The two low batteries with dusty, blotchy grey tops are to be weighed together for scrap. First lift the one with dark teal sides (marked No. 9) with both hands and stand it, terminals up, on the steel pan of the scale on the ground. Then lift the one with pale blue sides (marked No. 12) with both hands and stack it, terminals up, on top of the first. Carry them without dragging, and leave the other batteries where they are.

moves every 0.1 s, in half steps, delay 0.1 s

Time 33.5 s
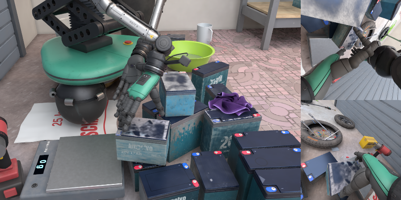C530 R499614417510599487424500435096t515488623i524632609m504620623r486621616l465618592e449522472 L481586437453465419497409542089t618459551i527356597m504355610r482355597l460377585e516517538

Lt487481508
Lt491488504
Lt495494502
Lt497497501
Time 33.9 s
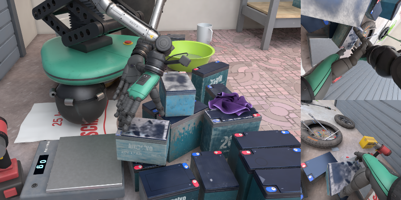C530 R499613417510599487424500435096t515488623i524632609m504620623r486621616l465618592e449522472 L481586437453465419497409542064t603434563i527356597m504355610r482355597l460377585e516517538

Lt491488504m500492493
Lt472473508
Lt459468510m500494494
Lt467476505m500498497
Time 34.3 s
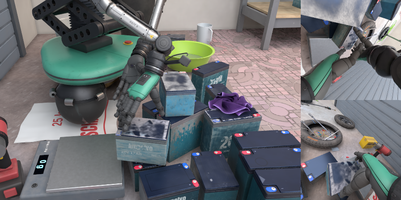C530 R499613417510599487424500435096t515488623i524632609m504620623r486621616l465618592e449522472 L481586437453465419497409542054t593421568i527356597m504348604r482355597l460377585e516517538

Lt479488502m500500499
Lt491495499m500500499
Lt494497500m500501500
Lt497499501m500501500
